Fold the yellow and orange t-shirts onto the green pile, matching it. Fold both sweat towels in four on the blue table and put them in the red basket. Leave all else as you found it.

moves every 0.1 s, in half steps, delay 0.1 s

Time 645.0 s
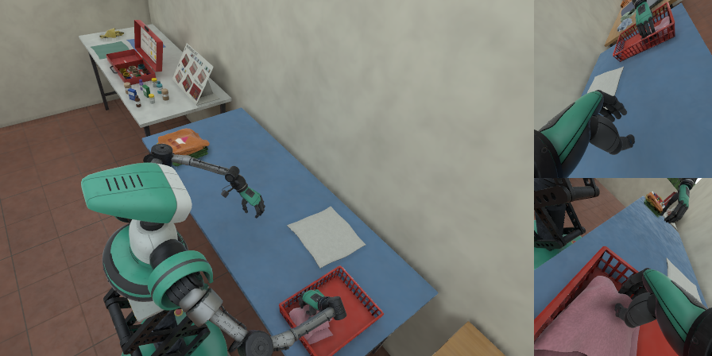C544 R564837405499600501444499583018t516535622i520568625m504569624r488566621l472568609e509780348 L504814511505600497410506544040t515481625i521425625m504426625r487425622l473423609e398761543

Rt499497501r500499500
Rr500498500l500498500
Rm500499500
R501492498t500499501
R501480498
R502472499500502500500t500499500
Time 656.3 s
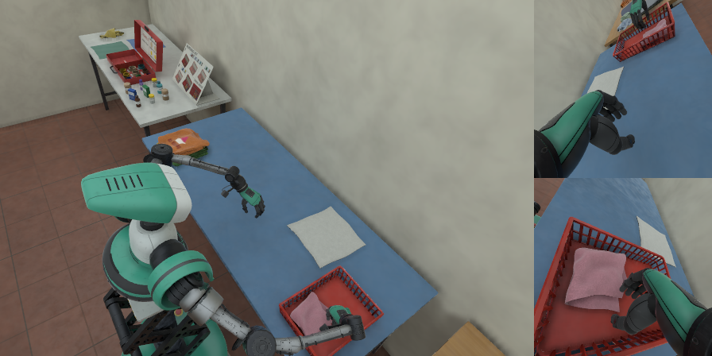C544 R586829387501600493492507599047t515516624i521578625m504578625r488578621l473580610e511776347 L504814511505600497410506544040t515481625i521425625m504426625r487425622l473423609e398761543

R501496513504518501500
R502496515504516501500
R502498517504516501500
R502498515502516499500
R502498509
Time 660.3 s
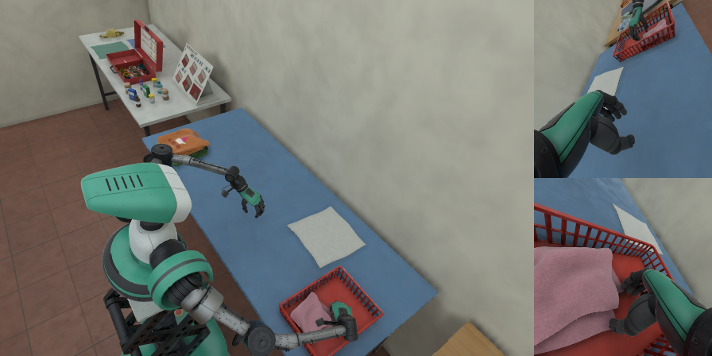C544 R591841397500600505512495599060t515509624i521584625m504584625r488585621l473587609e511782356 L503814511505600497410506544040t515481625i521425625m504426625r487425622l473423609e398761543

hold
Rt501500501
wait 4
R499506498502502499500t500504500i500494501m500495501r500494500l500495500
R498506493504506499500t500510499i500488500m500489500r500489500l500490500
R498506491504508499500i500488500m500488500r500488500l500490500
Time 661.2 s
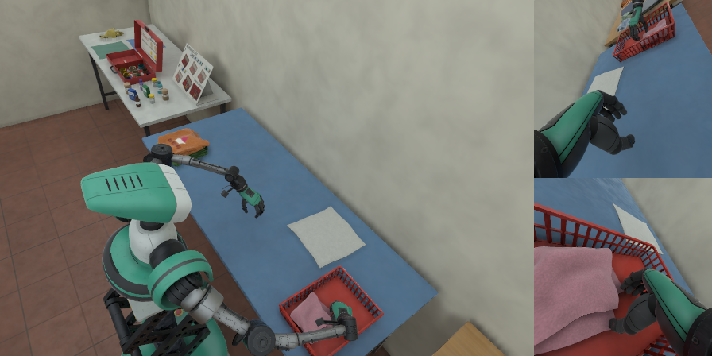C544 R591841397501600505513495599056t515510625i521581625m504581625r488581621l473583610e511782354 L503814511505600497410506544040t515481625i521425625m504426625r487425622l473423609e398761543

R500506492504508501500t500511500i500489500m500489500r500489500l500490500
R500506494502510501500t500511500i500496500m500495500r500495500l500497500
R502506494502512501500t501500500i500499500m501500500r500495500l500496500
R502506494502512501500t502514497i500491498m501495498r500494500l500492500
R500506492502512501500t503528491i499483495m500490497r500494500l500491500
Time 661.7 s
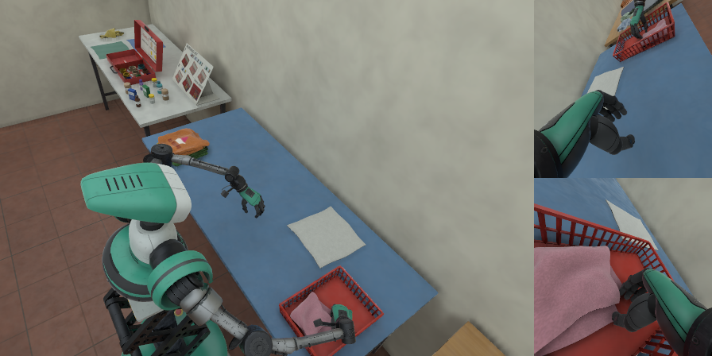C544 R592841395501600506521494597033t514521624i521569625m504570625r488568622l473572610e509783351 L503814511505600497410506544040t515481625i521425625m504426625r487425622l473423609e398761543

R500504492502514499500t500499501i500500501m500499501r500502500l500500499
R500502492502516499500t499493503i500505502m500503502r500503500l500503500
R502500494502518501500t500502500i500499500m500499500r500497500l500498500
R500506492502518501500t501516495i500489497m500494498r500493500l500493500
R500506494500518500500t500492502i501505501m500502500r500503500l500502500
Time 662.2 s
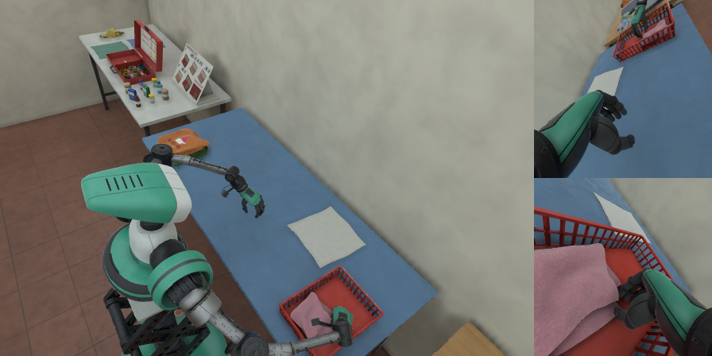C544 R592842394502600507534492594012t515535622i520561624m504564625r487564622l472566609e505784346 L503814511505600497410506544040t515481625i521425625m504426625r487425622l473423609e398761543

R500500500500500500500t499484504r500506500l500506500
Rt499479505i500510502
Rt499484503
Rt500488502i500501500
hold
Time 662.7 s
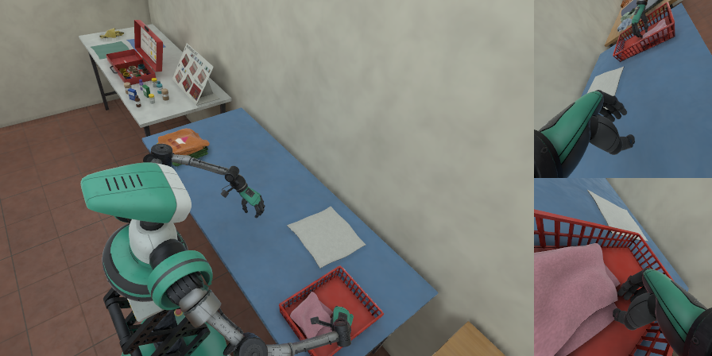C544 R592841394503600508536492593028t515525625i521568626m504567625r487568622l472570609e505784346 L503814511505600497410506544040t515481625i521425625m504426625r487425622l473423609e398761543

Ri500499500
Rt500494500
R499506498t500491500i500503500m500504500r500504500l500504500
R499496496t500485499i500509500m500510500r500509500l500509500
R499488496t500480498i500514500m500514500r500512500l501512500
R501484498500496500500t500482498i500512500m500511500r500511500
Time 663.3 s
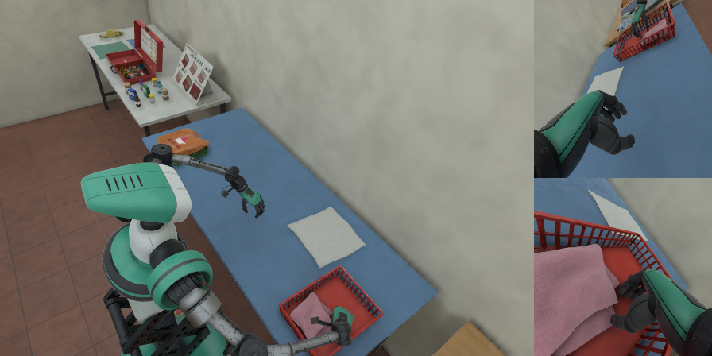C544 R592839393502600507536492593059t515505624i521579626m504579625r487579622l473581610e505783345 L504814511505600497410506544040t515481625i521425625m504426625r487425622l473423609e398761543

R498484499500494500500t500496499l500506500
R498488501498490501500t500506501i500502500
R499490502496488501500t500509501
R499492504496488501500
R497494503498488501500
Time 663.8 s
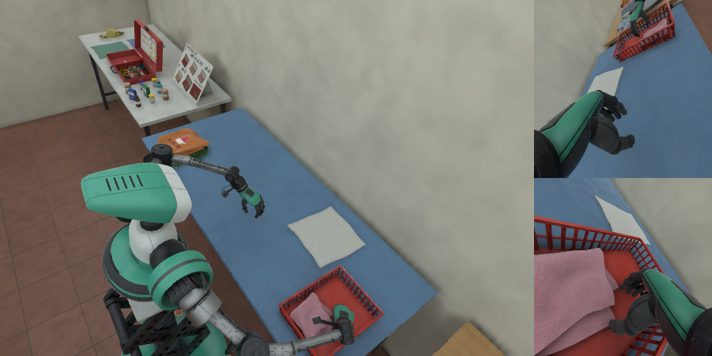C544 R592837394501600505528495596059t515509624i521583626m504583625r487584622l472585610e507782347 L504814511505600497410506544040t515481625i521425625m504426625r487425622l473423609e398761543

R495494505498486501500
R495496505498486501500
R497500505498486501500
R498502506498488499500
R497504505498488499500
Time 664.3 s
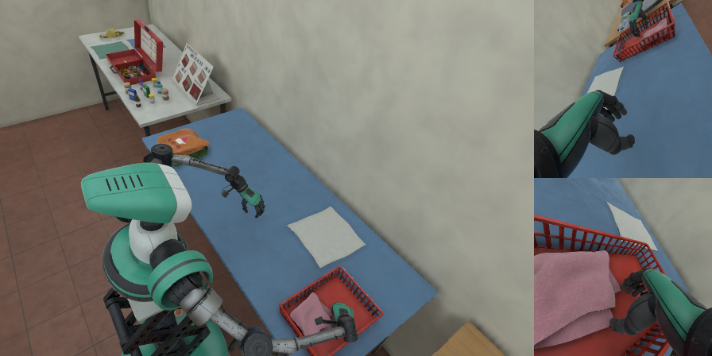C544 R591837395500600503517497599058t515510624i521583626m504583625r487584622l472585610e510781351 L504814511505600497410506544040t515481625i521425625m504426625r487425622l473423609e398761543

R497506503498488499500
R497508503498488499500
R498508506498490499500
R497510505499490502500
R497508505499492502500
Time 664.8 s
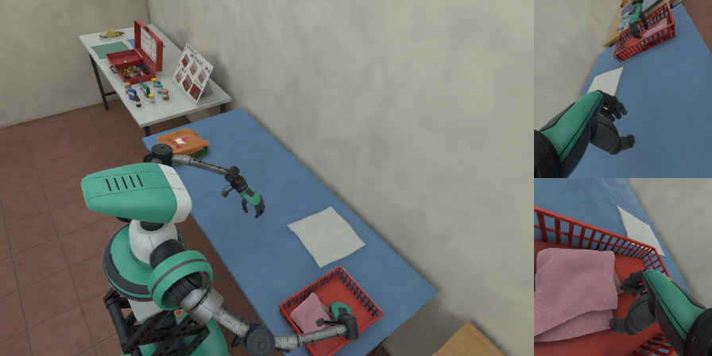C544 R590839396500600502507498600058t515510624i521583626m504583625r487584622l472585610e511781354 L504814511505600497410506544040t515481625i521425625m504426625r487425622l473423609e398761543

R499504502
hold
hold
hold
R500502500
R500504500
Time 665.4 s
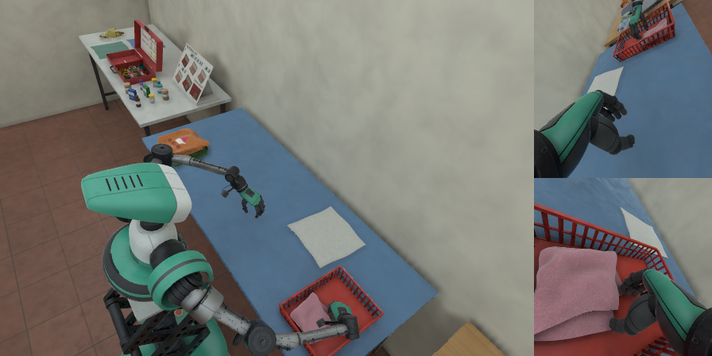C544 R590840396499600502505498600058t515510624i521583626m504583625r487584622l472585610e512781356 L504814511505600497410506544040t515481625i521425625m504426625r487425622l473423609e398761543

R500506500
R500506500
R500508500
R500506500
R498506499
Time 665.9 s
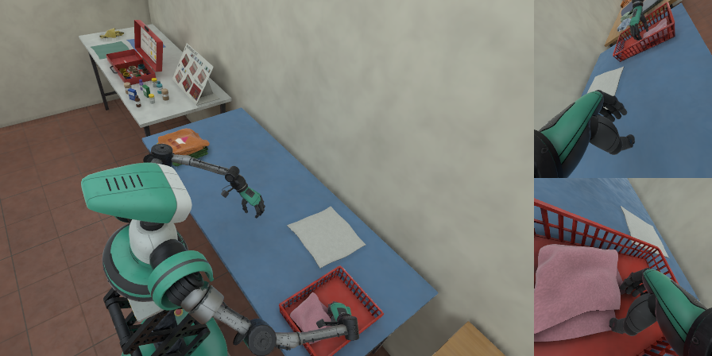C544 R590841396499600502505498600058t515510624i521583626m504583625r487584622l472585610e512781357 L503814511505600497410506544040t515481625i521425625m504426625r487425622l473423609e398761543

R498508499
hold
R500506500500498500500t501501500
hold
R500508500
Rm500501501
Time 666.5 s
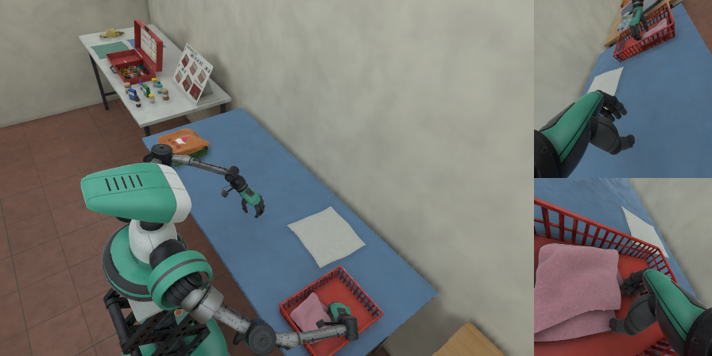C544 R590841396500600502504498600058t515509624i521583626m504583625r487584622l472585610e512781357 L503814511505600497410506544040t515481625i521425625m504426625r487425622l473423609e398761543

Rt500502501
hold
Ri500501499
Rt500501500i500500499m500499500r500499500
R501508498498504499500t500506500i500494500m500493500r500493500l500495500
R501508496498508499500t500510500i500488501m500488500r500488500l500490500
R502508494498512501500t500511500i500488501m500488500r500488500l500490499
R500508492499514502500t500510499i500493500m500495500r500494500l500490499
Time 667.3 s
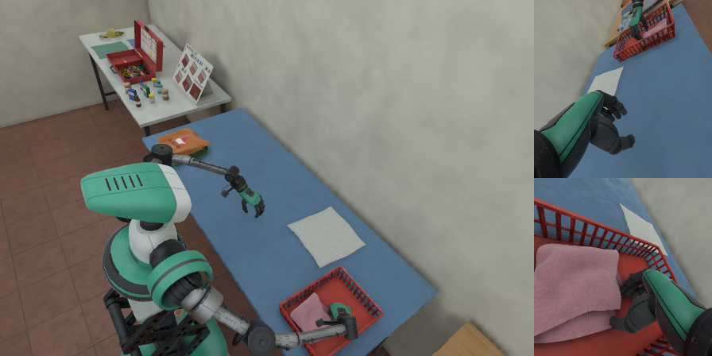C544 R590841396500600501509499600041t515516625i521573626m504572625r487572622l472576609e511782355 L503814511506600497410506544040t515481625i521425625m504426625r487425622l473423609e398761543

R500508492500514500500t500510500i500494500m500495500r500495500l500496500
R503508490500514500500t501510498i500492498m500496499r500493500l500493500
R503508490500516500500t502525493i499484496m500491498r500493500l500493500
R503508490500518500500t504534486i499478493m500488496r500493500l500492500
R502506492500520500500t502523491i499485496m500492498r500495500l500495500
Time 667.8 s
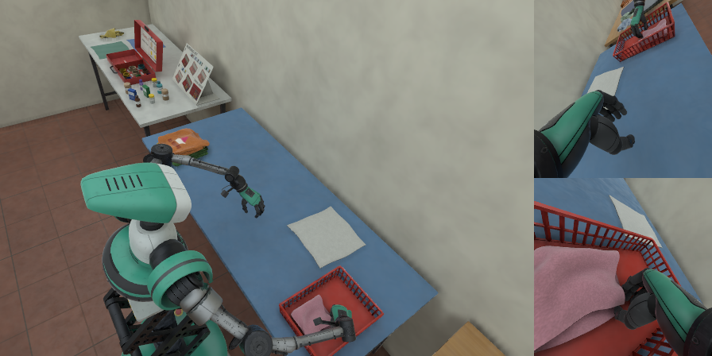C544 R591842394500600501522499597000t516544619i521556622m504560623r487563622l472564609e509783351 L503814511505600497410506544040t515481625i521425625m504426625r487425622l473423609e398761543

R503504490500522500500t501505499i500493499m500496500r500494500l500495500
R501504490498524499500t500494504i500498500m500500502r500495500l500495500
R501506490498526499500t500491505i500499501r500495500l500495500
R502508492499522502500t500491504i500499501m500500502r500496500l500496500
R502508494499514502500t500492503i500500501r500496500l500496500
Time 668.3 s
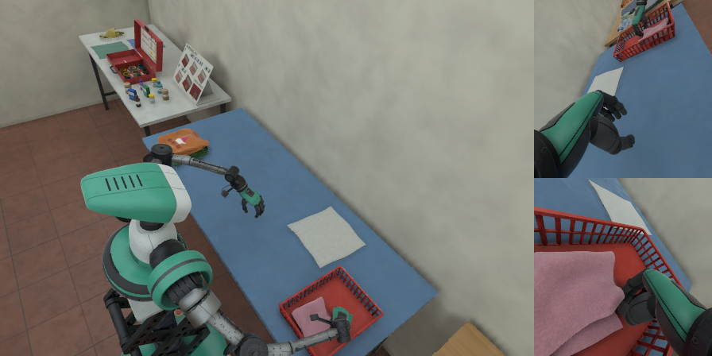C544 R591842393500600501541499591000t516541621i521554624m504557624r487555622l472557609e505783345 L503814511506600497410506544040t515481625i521425625m504426625r487425622l473423609e398761543

Rt500494502m500499501
Rt500495502m500500501l501498500
Rt500495502i500502501r500499499
hold
Rr500499500l500499500
hold
Rt500495501
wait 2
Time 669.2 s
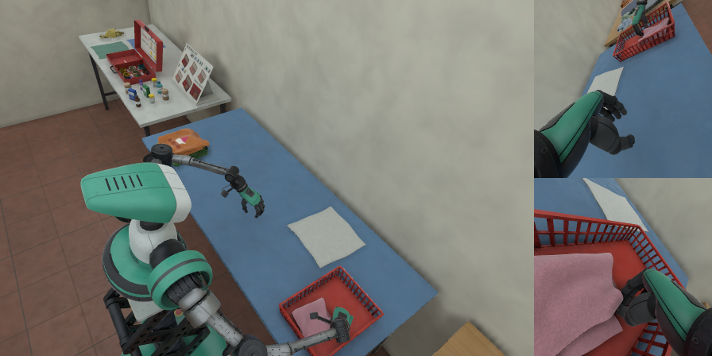C544 R592842392500600501543499590001t515537622i521553624m504555624r487551622l473553609e505783345 L503814511506600497410506544040t515481625i521425625m504426625r487425622l473423609e398761543

R501504498t500495502i500504502m500503502r500502500l500502500
R504494499500502500500t500494502i500509502m500507502r500509500l498509501
R508486502t500493501i500513501m500511501r500513500l500515500
R509480504t500494500i500512500m500510500r501509499l500510500
R507476506m500506500r500509500l501507499
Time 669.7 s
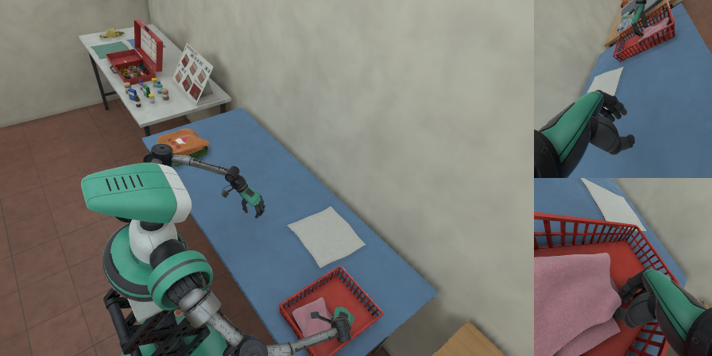C544 R593839393500600501544499590022t515528624i521565625m504565625r488562621l472566610e506782345 L504814511505600497410506544040t515481625i521425625m504426625r487425622l473423609e398761543

R506474508l500504500
R508472510
R508470510
R508470510
R508470510502500499500
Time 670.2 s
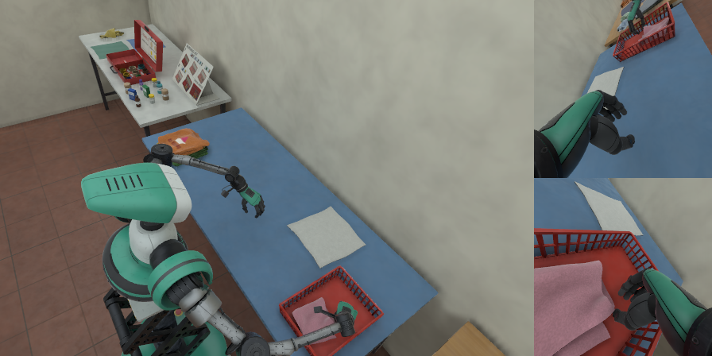C544 R595832395500600500544499590026t515526624i521567625m504567625r487568622l472570610e507780346 L504814511505600497410506544040t515481625i521425625m504426625r487425622l473423609e398761543

R504470509502502499500
R503468511
R501468513
R500470515500502500500
R498472514
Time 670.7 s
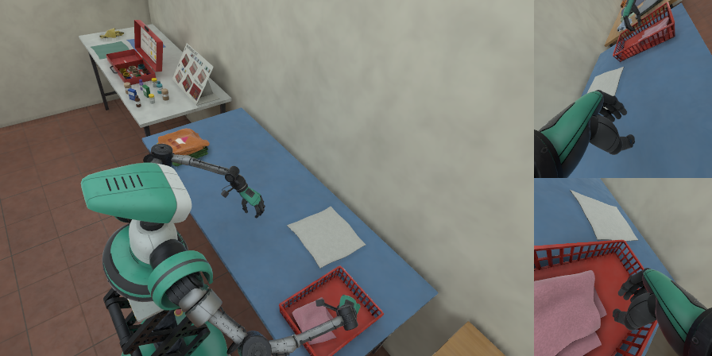C544 R595825398501600501545498589026t515526624i521567625m504567626r487568622l472570610e508779346 L504814511505600497410506544040t515481625i521425625m504426625r487425622l473423609e398761543

R498472516502502501500
R496472515
R494474515
R494476515501502498500
R494478513
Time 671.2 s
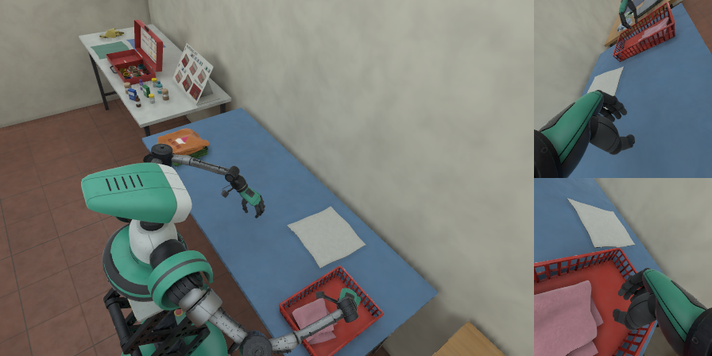C544 R594818402501600502547497588026t515526624i521567625m504567626r487568622l472570610e509777346 L504814511505600497410506544040t515481625i521425625m504426625r487425622l473423609e398761543

R493478513
R493480513
R496486509
R497492505
hold
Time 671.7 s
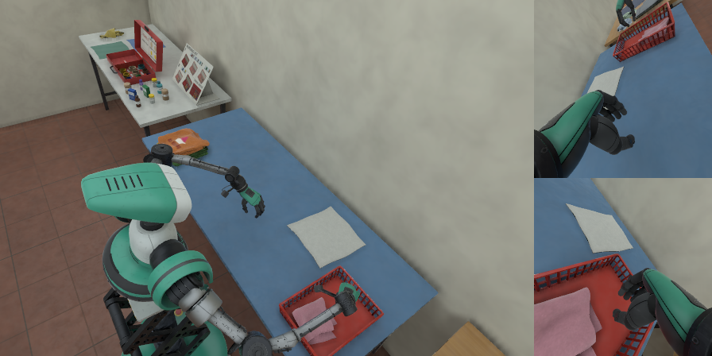C544 R593814405502600502547497588026t515526624i521567625m504567626r487568622l472570610e509776345 L504814511505600497410506544040t515481625i521425625m504426625r487425622l473423609e398761543

hold
hold
B502494500
R500500500 B507482499
B512467499
B516455498
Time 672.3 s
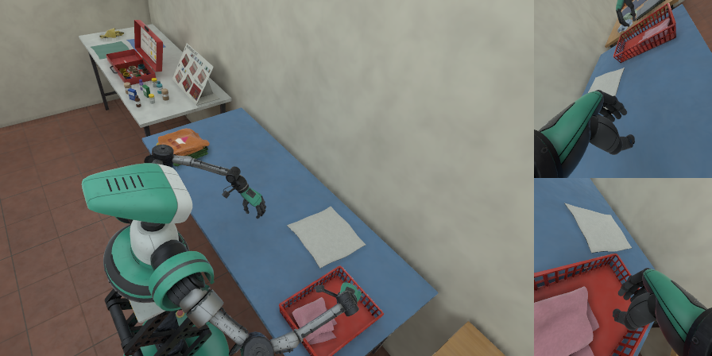C544 R598813401502600502547497588026t515526624i521567625m504567626r487568622l472570610e514776341 L508814507506600497410507544040t515481625i521425625m504426625r487425622l473423609e404761539

B518449498
B519450497
B516458498
B510472499
B504487500
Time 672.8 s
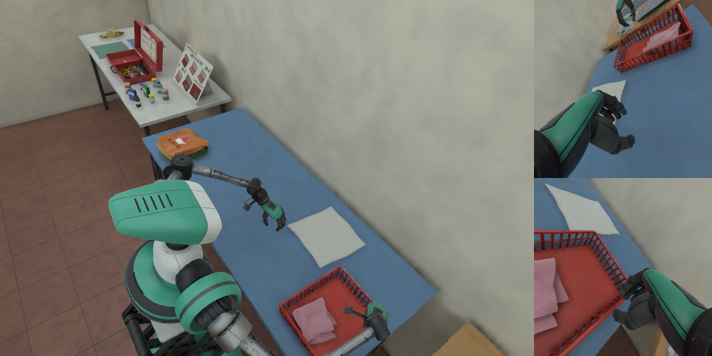C544 R619815385501600503548497588026t515526624i521567625m504567626r487568622l472570610e533776326 L530814491505600498411505545040t515481625i521425625m504426625r487425622l473423609e424761525

hold
hold
hold
hold
hold
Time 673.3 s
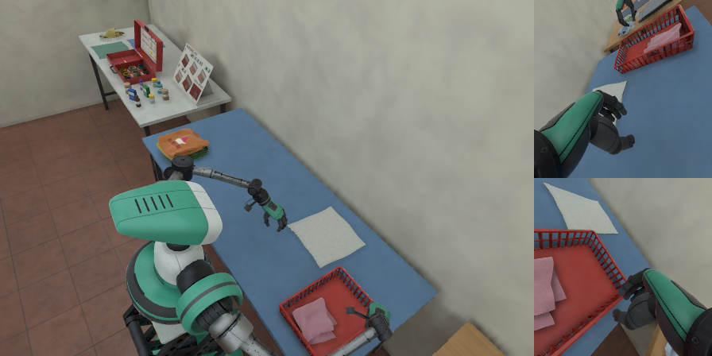C544 R618814385502600502548497588026t515526624i521567625m504567626r487568622l472570610e534776326 L530814492505600497411506545040t515481625i521425625m504426625r487425622l473423609e425761525

hold
hold
hold
hold
R499500502t500499500i500501500m500501499r500501500l501501500 L502500501t500499500r500501500
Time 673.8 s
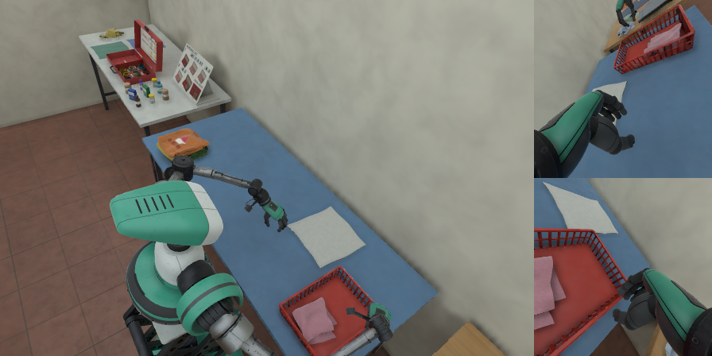C544 R618814385502600502548497588026t515526624i521567625m504567626r487568622l472570610e534776326 L530814492505600497411506545040t515481625i521425625m504426625r487425622l473423609e425761525

R494498515500502500500t500494500i500506500m500506499r500506500l501507500 L505500505500494500500i500501500m500501500l500501500
R487494532500504500500m500506500 L510502511500488500500
R485492542500506500500 L512504516500486500500
R484492543500508500500 L514504516500484500500
R484494543500508500500 L515504514500484500500
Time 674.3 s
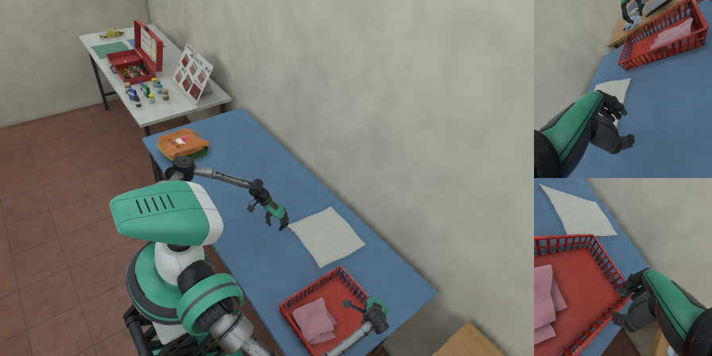C544 R616813392502600502551497586038t515521624i521573625m504573625r487574622l473576610e534777327 L532815494505600498407506536039t515480625i521426625m504426625r487426622l473424609e426761525

R484494543500506500500 L517504515500484500500
R484494545502506501500 L516506517502482501500
R483494549502508501500 L516506519502482501500
R480496553500508500500 L516506517500482500500
R479496555501508498500 L518508517500480500500
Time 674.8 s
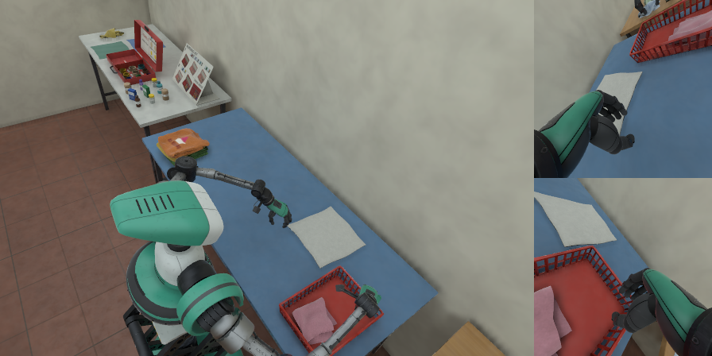C544 R612812404502600503557497582038t515520624i521573625m504573625r487574622l473576610e535779330 L537816499505600498402505521039t515480625i521426625m504426625r487426622l473424609e428762524

R479498556501508498500 L520508520502478501500
R481498557500508500500 L520508520502478501500
R478498560500508500500 L522508520501478498500
R477498562500510500500 L522510520500478500500
R474500566500510500500 L523510521500480500500
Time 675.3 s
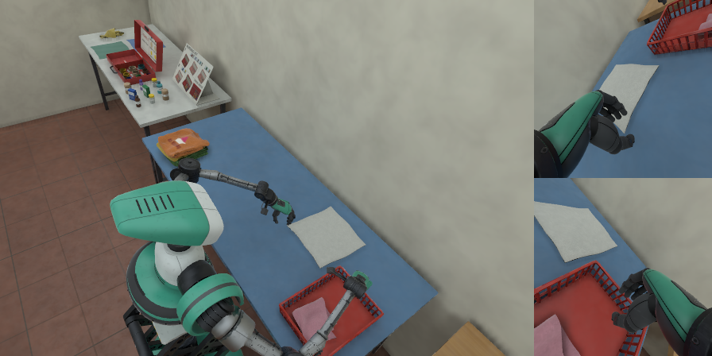C544 R606811419502600502563497578038t515520624i521573625m504573625r487574622l473576610e536782337 L542819504505600499400505502039t515480625i521426625m504426625r487426622l473424609e432763523

R473502569502510501500 L523510521502482501500
R471502571500510500500 L523512521502480501500
R470506573500510500500 L526512519500480500500e525500492
R470506573501510498500 L526512519500482500500
R471510571501512498500 L526510519500482500500
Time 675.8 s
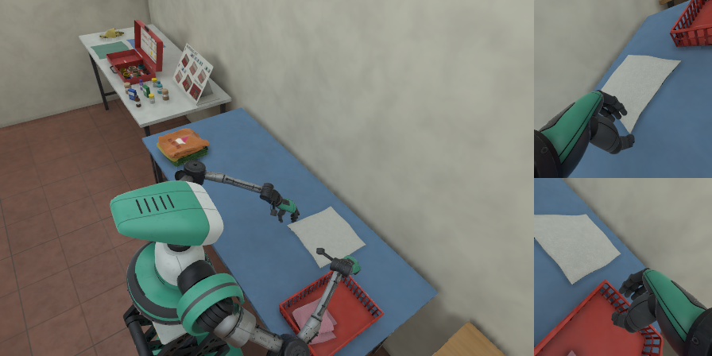C544 R598813439502600502570497571038t515520624i521573625m504573625r487574622l473576610e538786349 L549822509504600500401504484039t515480625i521426625m504426625r487426622l473424609e439764521

R473512569500512500500 L525512517502482501500
R474514566500510500500 L524512519502482501500
R478514560500508500500 L523514516502482501500
R480514553501508498500 L521514514500482500500
R484516545501510498500 L520514511500484500500
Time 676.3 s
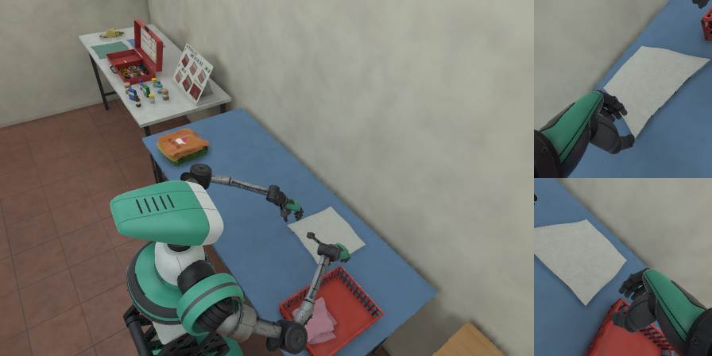C544 R593816454502600502576497565038t515520624i521573625m504573625r487574622l473576610e537789362 L554825513503600501405503470039t515480625i521426625m504426625r487426622l473424609e445766518

R487518540500510500500 L518514511500486500500
R491518535500508500500 L514516510500488500500
R492524529500506500500 L512516509502490501500
R493532525 L513518507502494501500
R494538523500504500500 L511518507500494500500
